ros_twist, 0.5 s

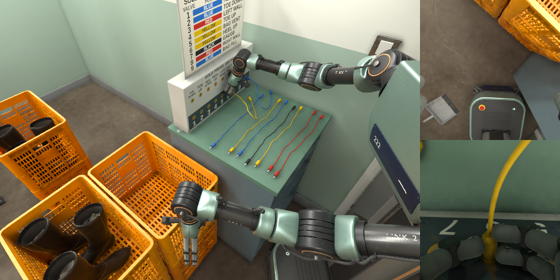R 501 -697 71, 18 -25 -95, 56 82 -10, 6, tips 0 -13 129, 12 10 131, -12 12 131. L 614 84 56, 0 0 -100, 0 -100 0, 126, tips 0 75 145, 12 -74 147, -12 -74 147. Base. Camera 528 387 823, 6 -69 -72, -100 -7 -2

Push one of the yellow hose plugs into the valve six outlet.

right_twist: {linear: {x: -0.014, y: 0.009, z: -0.001}, angular: {x: 0.00, y: 0.00, z: 0.00}}
right_gripper: {position: 0.000}
right_thumb: {thumb_x: 0.000, thumb_y: -0.030, thumb_z: 0.020}
right_index: {index_x: 0.000, index_y: 0.029, index_z: 0.014}
right_middle: {middle_x: 0.000, middle_y: 0.027, middle_z: 0.014}
left_twist: {linear: {x: 0.001, y: -0.001, z: -0.001}, angular: {x: 0.00, y: 0.00, z: 0.00}}
left_gripper: {position: 0.126}
left_thumb: {thumb_x: 0.000, thumb_y: 0.000, thumb_z: 0.000}
left_index: {index_x: 0.000, index_y: 0.000, index_z: 0.000}
left_middle: {middle_x: 0.000, middle_y: 0.000, middle_z: 0.000}
cmd_vel: {linear: {x: 0.001, y: -0.001}, angular: {z: 0.002}}
